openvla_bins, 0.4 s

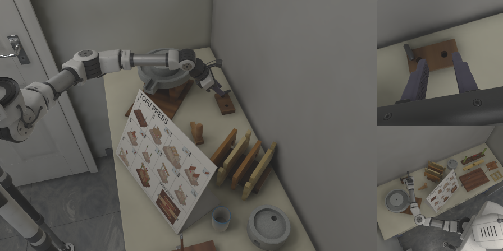R 131 -152 1320, 61 42 67, 20 74 -65, 34. Base. Camera 1020, 0 -66 -75

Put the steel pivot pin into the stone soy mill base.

153 110 190 129 97 89 80 128 128 128
